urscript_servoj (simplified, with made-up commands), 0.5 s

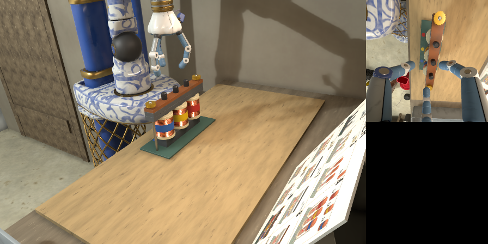R joints 15 -3 1 114 0 69 0, 385 -86 236, 0 -1 -100, 97 -25 1, 69, tips 0 -36 146, 31 18 146, -48 27 148. Torso joints 531. Base. Camera 1046 -653 498, -66 60 -46, 70 71 -9
servoj([0.2703, -0.0486, 0.0171, 1.9856, -0.0070, 1.1986, -0.0003])
rq_move(131)
set_thumb([0.000, -0.036, 0.146])
set_index([0.031, 0.018, 0.146])
set_middle([-0.048, 0.027, 0.148])
set_torso([0.531])
set_base([0.000, 0.000, 0.0000])

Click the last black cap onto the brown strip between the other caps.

servoj([0.2792, -0.1367, 0.0025, 1.9563, -0.0065, 1.3229, -0.0241])
rq_move(154)
set_thumb([0.000, -0.037, 0.146])
set_middle([-0.032, 0.019, 0.146])
set_base([0.000, 0.000, 0.0005])
